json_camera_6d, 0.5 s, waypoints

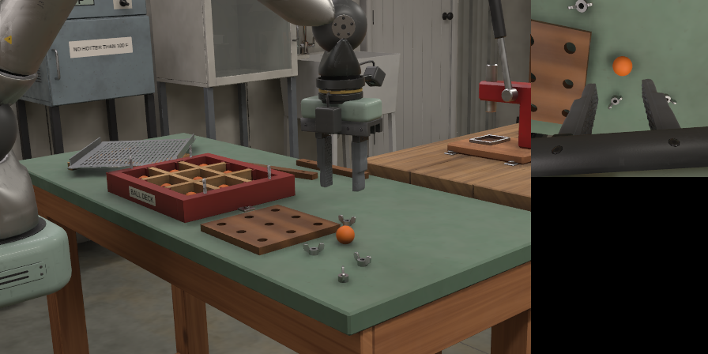R 113 5 1094, 4 97 24, 80 11 -59, 44. Base. Camera 369, -5 -97 -24
{"arm": {"position": [0.113, 0.005, 1.094], "rotation": [0.598, -0.216, 0.772, 0.800, 0.110, -0.589], "gripper": 0.044}, "base": [0.000, 0.000, 0.000]}

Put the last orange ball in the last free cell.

{"arm": {"position": [0.120, 0.082, 1.110], "rotation": [0.599, -0.215, 0.771, 0.800, 0.107, -0.591], "gripper": 0.044}, "base": [0.000, 0.000, 0.000]}
